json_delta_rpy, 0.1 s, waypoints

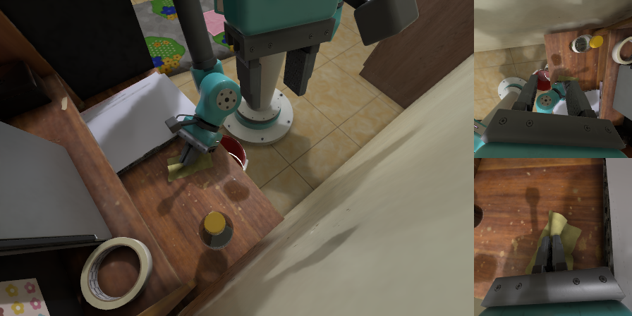R 791 -75 763, 71 -25 -66, -33 -94 0, 4. L 790 88 1086, 23 19 -95, 63 -77 0, 50. Camera 987 93 1280, -42 -8 -90, -30 95 6

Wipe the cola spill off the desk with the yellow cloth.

{"right": {"position": {"x": 0.1, "y": 0.0, "z": -2.9}, "rotation": {"roll": -0.2, "pitch": 0.1, "yaw": -0.4}, "grip": 0.07}, "left": {"position": {"x": -0.1, "y": -0.6, "z": -0.6}}}
